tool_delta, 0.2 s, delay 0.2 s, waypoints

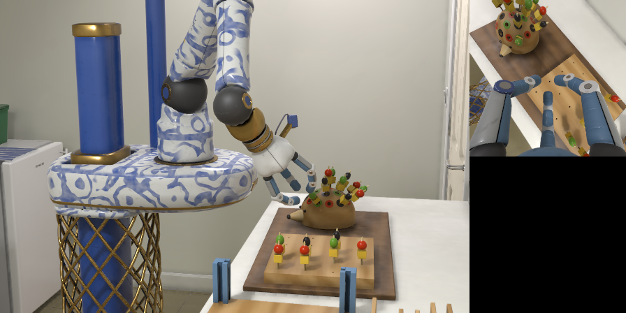R 131 367 1416, 54 75 37, 30 24 -92, 26, tips 0 -21 146, 18 10 146, -18 11 146. Base. Camera 503, 0 20 98, 100 1 0

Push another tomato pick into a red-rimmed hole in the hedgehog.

R495542478489489494499t500500500i501500500m500500500 B500500500
